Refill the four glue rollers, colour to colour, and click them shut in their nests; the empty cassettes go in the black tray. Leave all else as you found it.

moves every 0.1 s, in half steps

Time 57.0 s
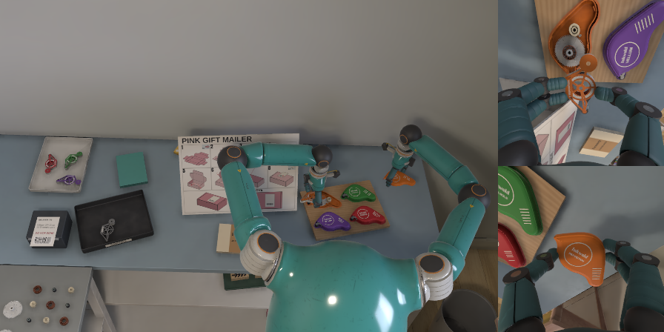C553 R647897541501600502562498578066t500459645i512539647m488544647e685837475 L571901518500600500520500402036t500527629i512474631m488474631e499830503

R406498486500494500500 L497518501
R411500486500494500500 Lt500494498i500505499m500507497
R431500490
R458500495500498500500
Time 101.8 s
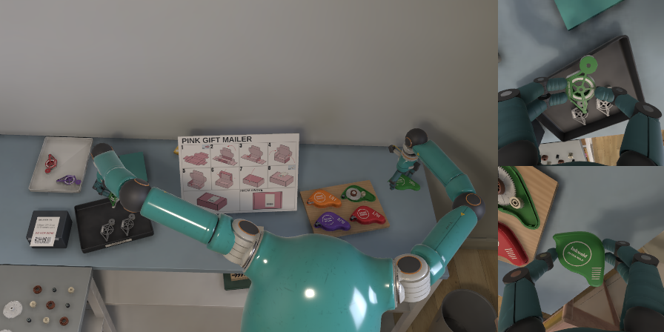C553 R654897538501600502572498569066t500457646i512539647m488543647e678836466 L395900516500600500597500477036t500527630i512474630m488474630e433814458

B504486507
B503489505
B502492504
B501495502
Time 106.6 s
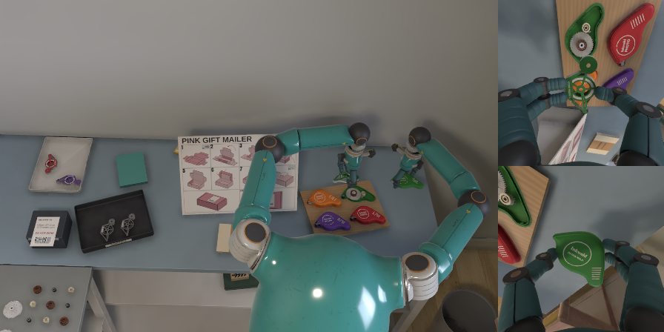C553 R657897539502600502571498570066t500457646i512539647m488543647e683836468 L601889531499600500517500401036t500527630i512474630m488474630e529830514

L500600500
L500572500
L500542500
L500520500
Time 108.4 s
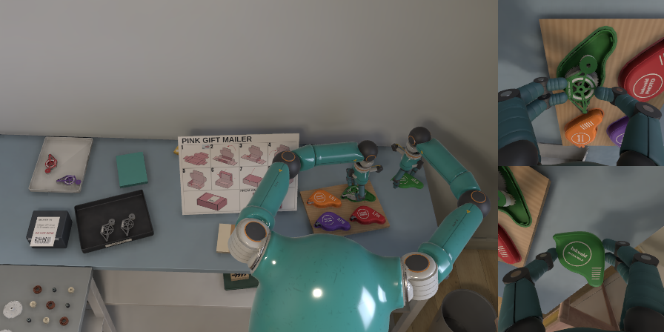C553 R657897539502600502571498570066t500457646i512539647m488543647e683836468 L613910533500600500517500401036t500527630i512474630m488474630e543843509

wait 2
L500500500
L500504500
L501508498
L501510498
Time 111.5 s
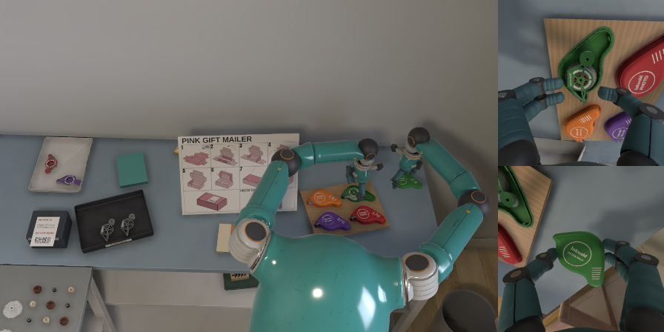C553 R655897539501600502571498571066t500457646i512539647m488543647e683836468 L612905532500600500521500402045t500532630i512469630m488469630e541840510

R445504477500494500500 L453464465503452504500
R424506468500492500500 L433482451502432505500
R409506463500490500500 L421492440501418507500
R407506462499490502500 L413498436501410507500
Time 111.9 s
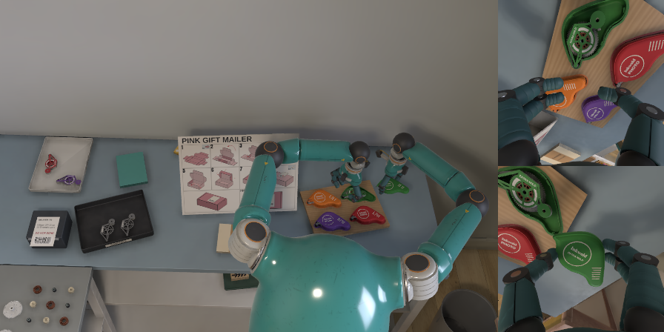C553 R640898532502600502566497575066t500457646i512539647m488543647e682837470 L599899522496600502563504423045t500532630i512469630m488469630e527836514

R416504467497492501500 L412500435500408509500
R437504475498494499500 L411498433498408508500
R459502484500496500500 L411498433498408508500
R478500491 L415498437496412509500e429494498
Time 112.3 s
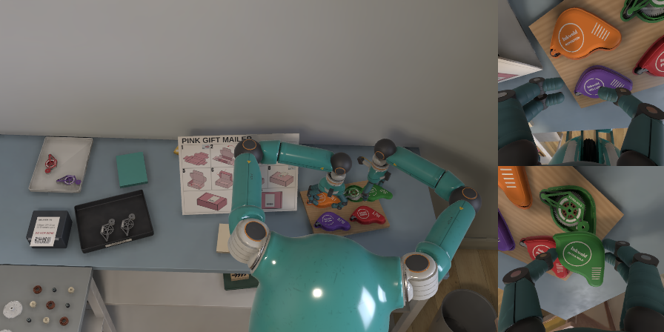C553 R626899527502600501563498578066t500457646i512539647m488543647e678838473 L582899509492600499596507472045t500532630i512469630m488469630e510836516

R490500497499498502500 L425498444495420506500e433492495
L441498457495438506500
L461498471496458504500
L480500486497476501500
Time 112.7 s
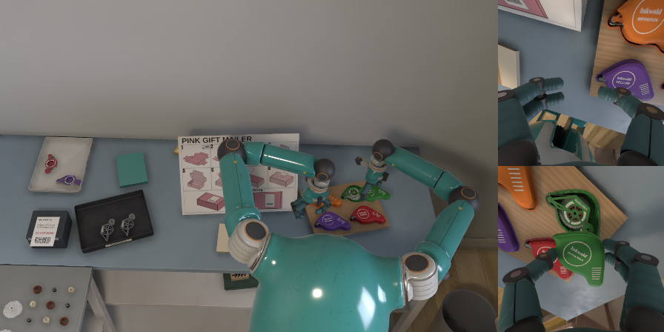C553 R624899526501600501562498579066t500457646i512539647m488543647e677838473 L566898498490599491595512527045t500532630i512469630m488469630e498835515

L494500495
hold
L500500500
hold
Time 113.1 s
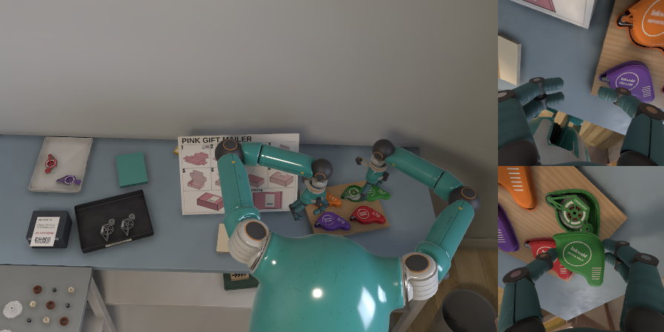C553 R624899526501600501562499579066t500457646i512539647m488543647e677838473 L565898497491599490594512531045t500532630i512469630m488469630e497835514

R494502504 Lt500505506i500490512m500490512
R485506512500502500500 Lt500513514i500487515m500487515
R470514525 Lt500524515i500476514m500476514
R452522537501502498500 Lt500526509i500478506m500478506
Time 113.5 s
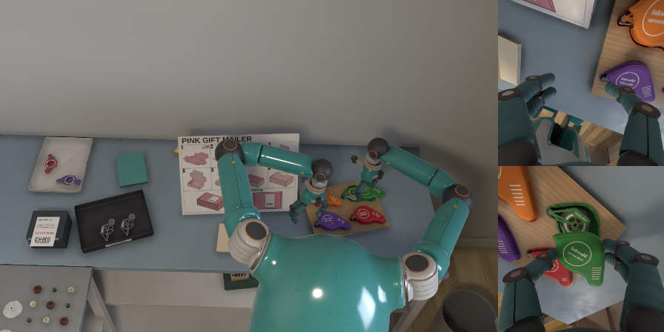C553 R619901530501600501563499578066t500457646i512539647m488543647e674839476 L565898497491599490594512531082t500549644i512450646m488450646e497835514

R454530533501502498500 Lt500529503i500472502m500471502
R472536520500502500500 Lt500520500i500480500m500480500
R489536508
R499526502 Lt500506500
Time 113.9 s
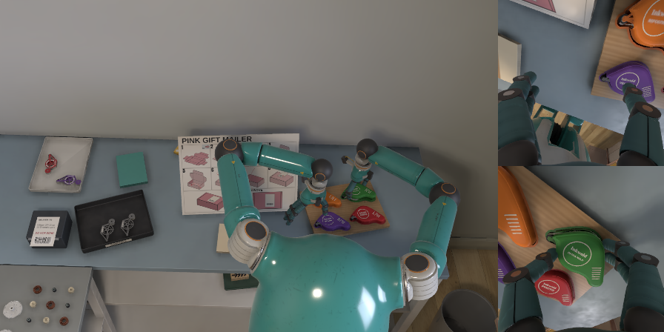C553 R614908534501600501564499577066t500457646i512539647m488543647e666843480 L565898497491599490594512531126t500574646i512426646m488426646e497835514

R500514500502500501500 Lt500503500
R500506500 Lt500501500
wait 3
Rt500509499i500494500m500493500
Rt500503500i500498500m500498500
Rt500499500i500501500m500501500
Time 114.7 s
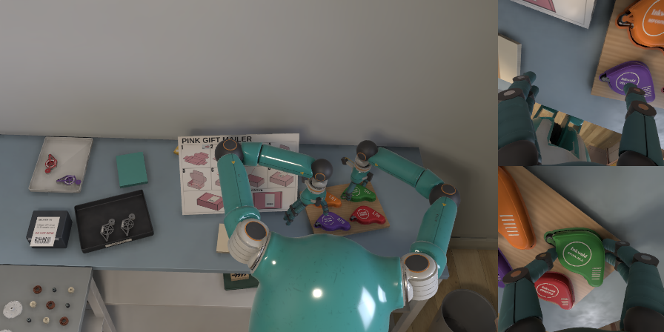C553 R614909534501600502564498577068t500457646i512539647m488543647e666844480 L565898497491599490594512531126t500575646i512426646m488426646e497835514

Rt500498500i500502500m500502500
Rt500497500i500503500m500503500
Rt500496500i500504500m500504500
Ri500504500
Ri500505500m500501500
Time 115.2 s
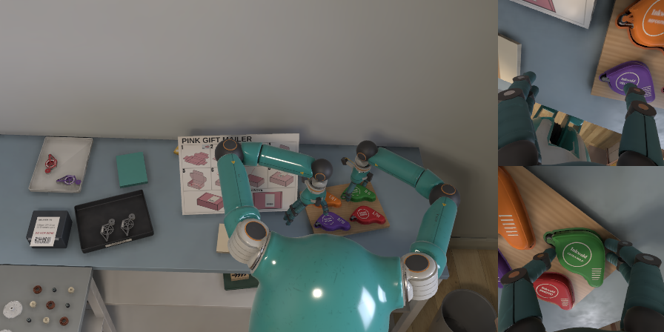C553 R614910534501600501564498577075t500453646i512543647m488547647e666845480 L565898497491599490594512531126t500575646i512426646m488426646e497835514

R500498500
R500488500
R502476501
R511472510504500497500
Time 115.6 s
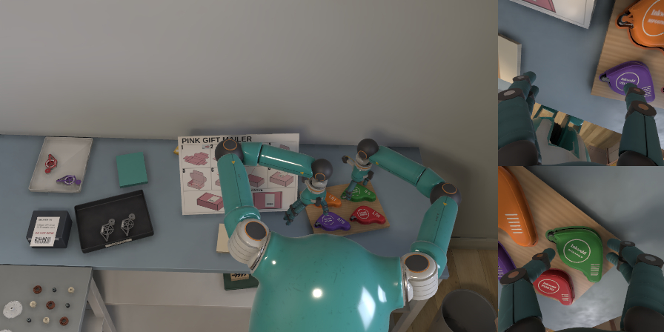C553 R614906534501600502564498577078t500452646i512546647m488547647e666843480 L565898497491599490594512531126t500575646i512426646m488426646e497835514

R523476521504500496500
R536484531508500493500
R543492535511500492500
R533500528508500493500
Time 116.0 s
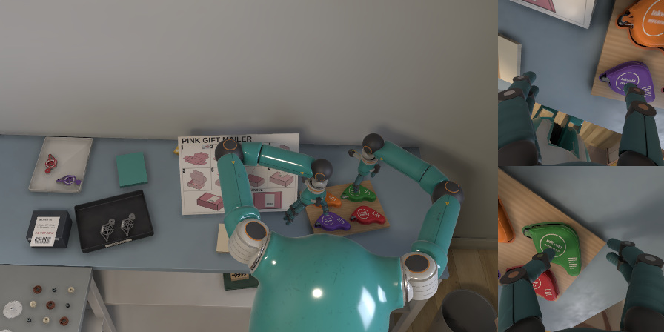C553 R622903541506599508563490577078t500452646i512547647m488547647e667840480 L565898497491599490594512531126t500575646i512426646m488426646e497835514

R517508515504500496500
R507518508
R504524504
R504530502
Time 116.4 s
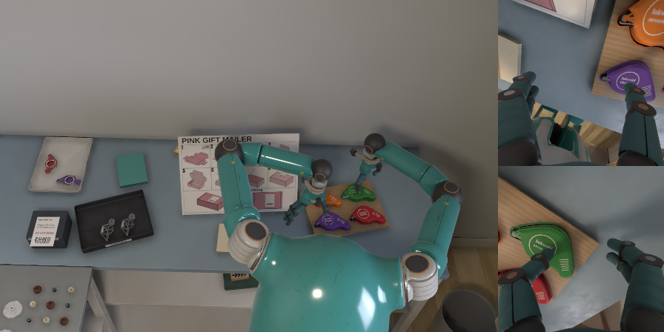C553 R624904543507599509563489577080t500450645i512547647m488547647e667841480 L565898497491599490594512531126t500575646i512426646m488426646e497835514

R505536503t500502501
R505540503t500503501
R505544503
R505548503t500504502
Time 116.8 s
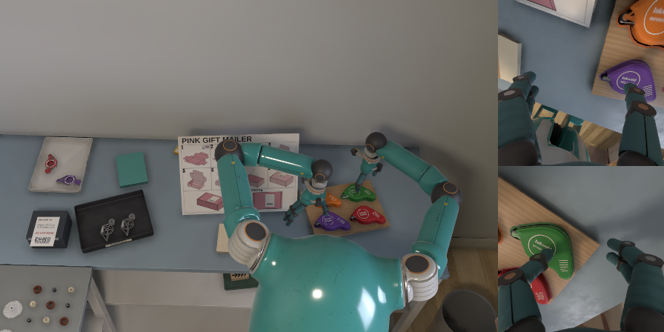C553 R624905543504600506563492577081t500449644i512547647m488547647e666842480 L565898496491599490594512531126t500575646i512426646m488426646e497835514

Rt500505502
R503532499t500506503
R500514496t500507503
R500496496
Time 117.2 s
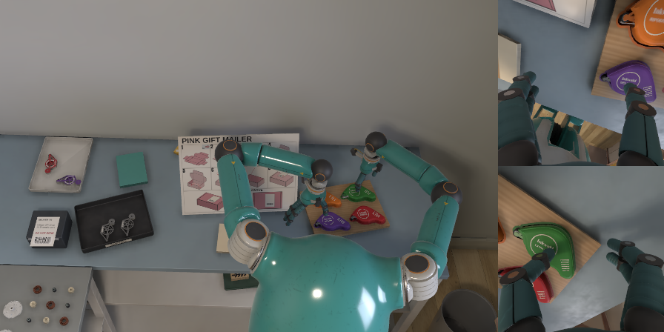C553 R624905542504600506563493577079t500451646i512547647m488547647e667842480 L565898497491599489594512531126t500575646i512426646m488426646e497835514

R500482496
R501484498
Rt500499499
Rt500497499
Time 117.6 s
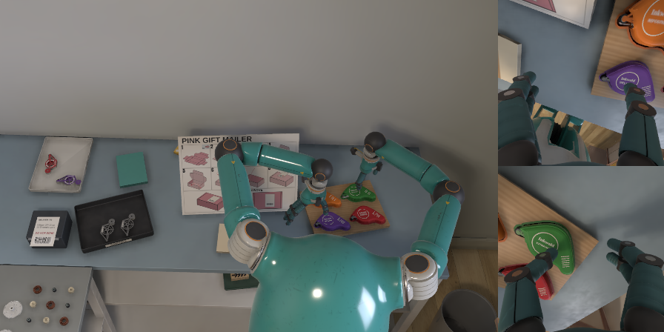C553 R624902542508599509563488577075t500455647i512547647m488547647e668840480 L565898497491599490594512531126t500575646i512426646m488426646e497835514

hold
R500498500t500497499
R500490500
R498482499
